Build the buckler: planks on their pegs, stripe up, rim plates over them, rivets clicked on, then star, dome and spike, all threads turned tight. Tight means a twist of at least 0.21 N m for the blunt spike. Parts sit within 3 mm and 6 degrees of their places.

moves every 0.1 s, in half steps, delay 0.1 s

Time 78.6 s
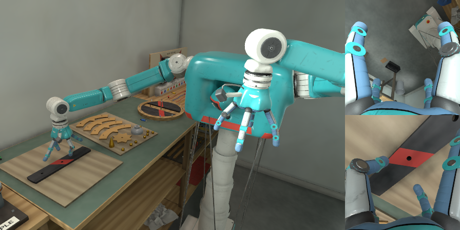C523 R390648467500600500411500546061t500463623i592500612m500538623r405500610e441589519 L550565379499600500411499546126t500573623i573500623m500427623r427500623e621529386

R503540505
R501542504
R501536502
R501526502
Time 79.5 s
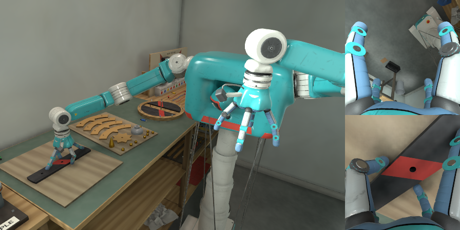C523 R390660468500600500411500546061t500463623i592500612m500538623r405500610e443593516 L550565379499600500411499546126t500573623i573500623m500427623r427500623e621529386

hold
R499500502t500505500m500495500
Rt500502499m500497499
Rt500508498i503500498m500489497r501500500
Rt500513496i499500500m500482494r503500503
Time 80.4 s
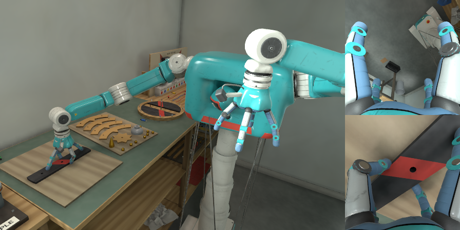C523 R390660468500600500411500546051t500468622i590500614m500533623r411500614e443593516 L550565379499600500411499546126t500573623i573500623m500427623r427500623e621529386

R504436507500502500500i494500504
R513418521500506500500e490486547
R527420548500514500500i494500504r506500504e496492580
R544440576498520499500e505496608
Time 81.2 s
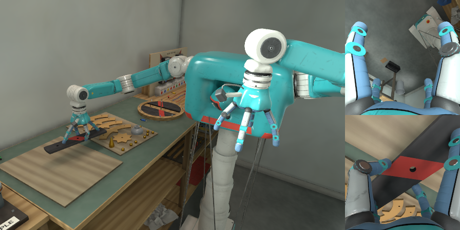C523 R404640492500600499424501565051t500468623i587500616m500533623r413500616e445590548 L550565379499600500411499546126t500573623i573500623m500427623r427500623e621529386

R569498617501532498500e564496618
R568498619499530498500e575494611
R570500620501530498500r502500502e585496604
R568500619501532498500e592496595
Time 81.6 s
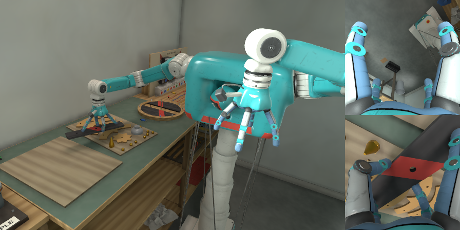C523 R418640517501600499442502581051t500468623i587500616m500533623r413500616e458589574 L550565379499600500411499546126t500573623i573500623m500427623r427500623e621529386

R568500619501532498500e601494587
R568498619501532498500e608490577
R568498619501532496500e614486566
R566500619501532496500e617482557
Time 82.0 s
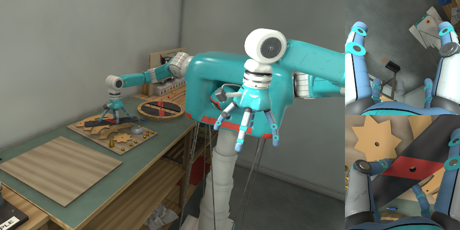C523 R433640543501600498463502593051t500468623i587500616m500533623r413500616e480587593 L550565379499600500411499546126t500573623i573500623m500427623r427500623e620529386

R562498611501528498500e619502536
R560496604500528500500e618516519
R562496598501528498500e614524504
R564496599501526498500e607514497
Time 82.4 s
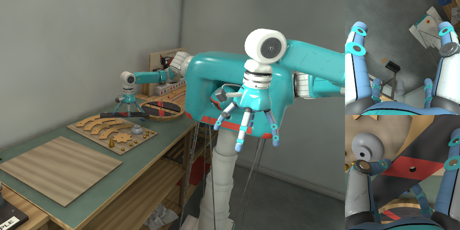C523 R446640567502600498485502599051t500468623i587500616m500533623r413500616e505587602 L550565379499600500411500546126t500573623i573500623m500427623r427500623e621529386

R568496598501526498500e604512490
R571494601502528499500e599508484
R575494604502530499500e593512476
R577492609501532498500e582514471
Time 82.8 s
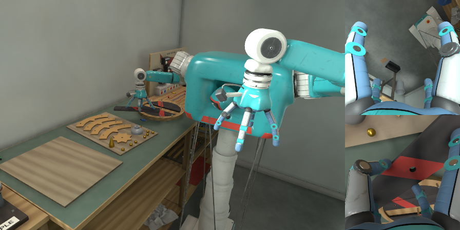C523 R461639588503600498505502600051t500468623i587500616m500533623r413500616e528590600 L550565379499600500411499546126t500573623i573500623m500427623r427500623e621529386

R577494609501532498500e570510471
R579492610501532498500e559496478
R579492610502532499500e544500480
R578492608502532499500e534496485
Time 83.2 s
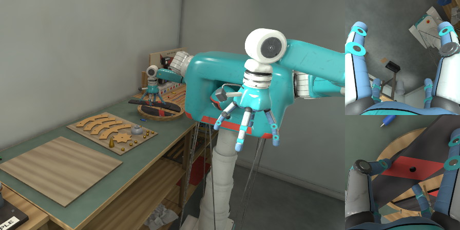C523 R478638612503600497529502596051t500468623i587500616m500533623r413500616e544591594 L550565379499600500411499546126t500573623i573500623m500427623r427500623e621529386

R569494594501526498500e521490494
R558494583501522498500e507500496
R541496558502516499500e501506496
R525496535502512499500e500502500
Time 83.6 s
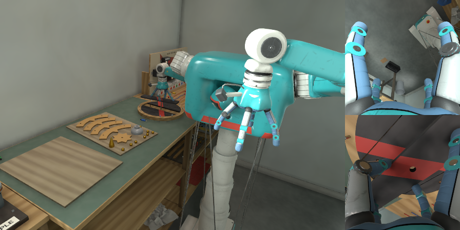C523 R493638631504600497547501588051t500468623i587500616m500533623r413500616e549591592 L550565379499600500411499546126t500573623i573500623m500427623r427500623e621529386

R511496518
hold
hold
hold
hold
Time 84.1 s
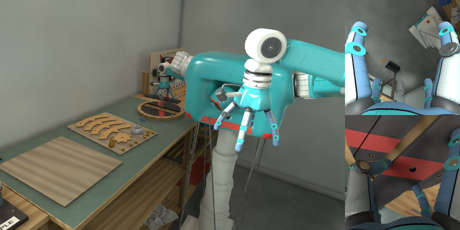C523 R495638634504600498550500587051t500468623i587500616m500533623r413500616e549591592 L550565379499600500411499546126t500573623i573500623m500427623r427500623e621529386

hold
R500502500498500499500
R500506500
R500508500498500499500
R500508500498500499500
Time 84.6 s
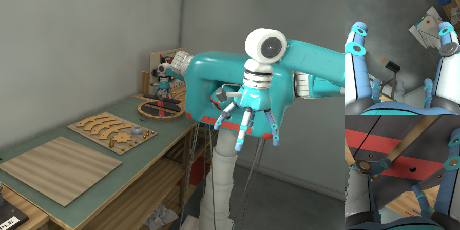C523 R495639634505600497550501587051t500468623i587500616m500533623r413500616e549591592 L550565379499600500411499546126t500573623i573500623m500427623r427500623e621529386

R498508499
R500510500498500499500
R500510500
R499508502
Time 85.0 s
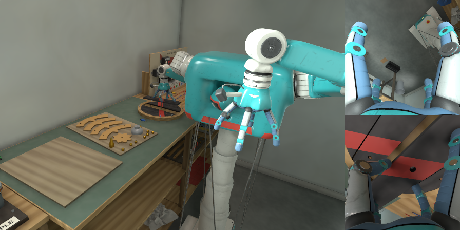C523 R495641634505600495550501587051t500468623i587500616m500533623r413500616e548592592 L550565379499600500411499546126t500573623i573500623m500427623r427500623e621529386

hold
R500500500
hold
hold
R502506501
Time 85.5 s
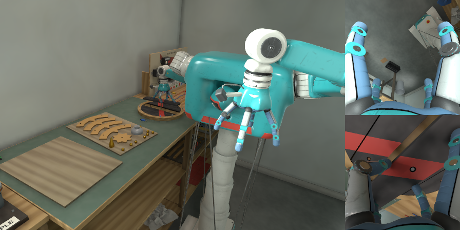C523 R495642634505600495550502587051t500468623i587500616m500533623r413500616e547592592 L550565379499600500411499546126t500573623i573500623m500427623r427500623e621529386

R502516501
R500530500
R500538500
R500532500
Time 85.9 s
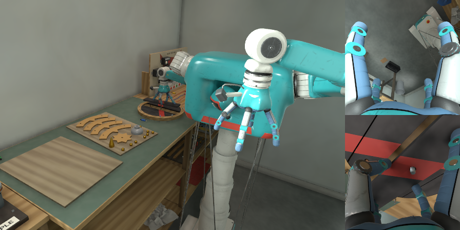C523 R495646634505600495550502587051t500468623i587500616m500533623r413500616e547593591 L550565379499600500411499546126t500573623i573500623m500427623r427500623e621529386

R502522501e497516491
R500510500
R500502500
hold
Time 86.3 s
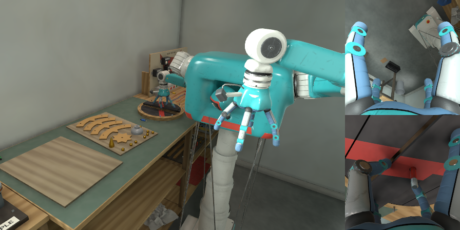C523 R495652634505600495550502587051t500468623i587500616m500533623r413500616e546596590 L550565379499600500411499546126t500573623i573500623m500427623r427500623e621529386

hold
R500500500501500502500
R500504500503500505500
R500508500503500503500
R500508500
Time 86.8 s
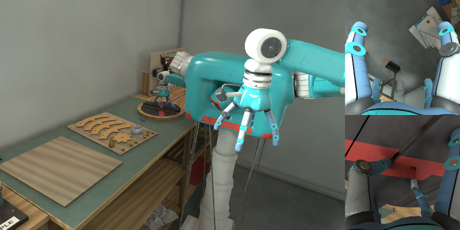C523 R495653634504600496550501587051t500468623i587500616m500533623r413500616e547597589 L550565379499600500411499546126t500573623i573500623m500427623r427500623e621529386

R498508499
R500508500
R500506500
R500504500500498500500
